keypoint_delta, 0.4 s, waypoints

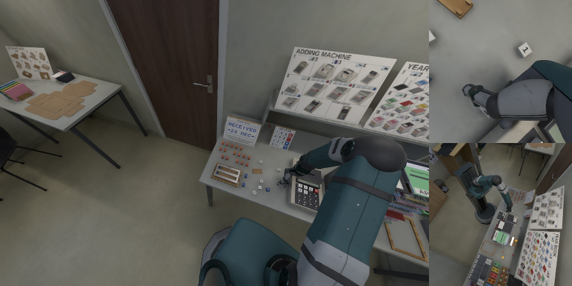R 421 821 292, -7 80 -59, 10 60 80, 0, tips 64 45 113, 20 48 121, 5 37 105. Base. Camera 851, 0 81 59, 100 0 0

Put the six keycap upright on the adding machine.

R500510500500500500500500500t500500501i501502502m500500500 B499500500
